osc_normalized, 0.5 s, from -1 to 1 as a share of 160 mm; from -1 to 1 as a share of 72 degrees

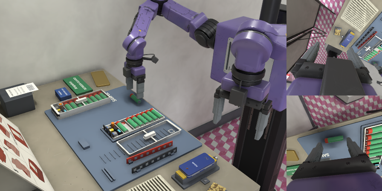R 406 -327 857, 0 0 -100, 12 99 0, 78. L 522 256 1068, 0 0 -100, 27 -96 0, 94. Base. Camera 1071 599 1505, -52 -68 -51, -79 61 0

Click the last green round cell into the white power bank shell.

[-0.001, -0.003, -0.036, 0.000, 0.000, 0.000, -0.66, 0.000, 0.000, 0.000, 0.000, 0.000, 0.000, -1.00, 0.000, 0.000, 0.000]
